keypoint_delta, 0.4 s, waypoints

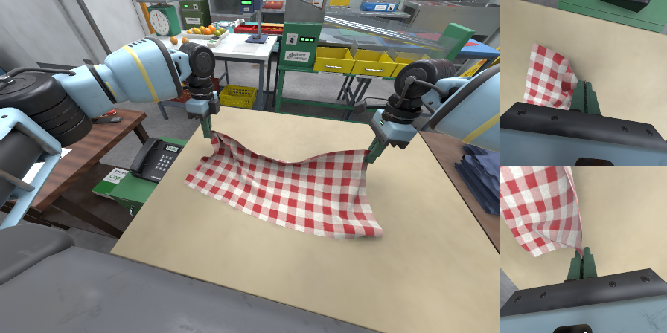R 346 352 329, -4 99 -14, 21 14 97, 2. L -141 353 441, -4 99 -14, 23 15 96, 3. Base. Camera 444, 0 77 64, 100 0 0

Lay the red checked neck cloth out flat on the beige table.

R506532531500499498498499489 L508532530497498488499498497 B500500500
